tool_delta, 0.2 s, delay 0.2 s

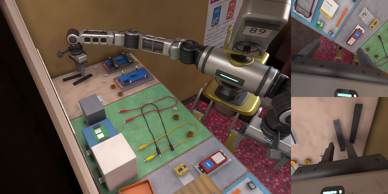R -363 732 920, -4 100 -4, -71 0 71, 34. L 331 577 324, 0 100 0, -79 0 62, 110. Base. Camera 794, 0 71 70, 100 1 0

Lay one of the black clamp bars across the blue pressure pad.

R499501539500500501500 L500500500 B500500500
